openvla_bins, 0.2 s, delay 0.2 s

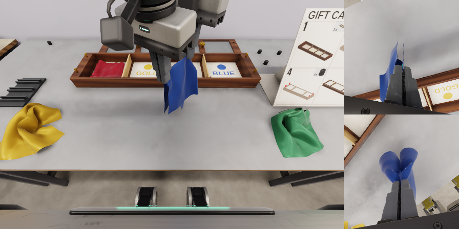R 41 -155 339, -6 64 77, 83 45 -31, 2. L -19 -83 288, 6 50 86, -83 -45 32, 2. Base. Head 0 55. Camera 408, 0 -57 -82

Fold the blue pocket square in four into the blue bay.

153 125 133 128 140 145 1 147 119 136 128 140 146 0 128 128 128 128 128
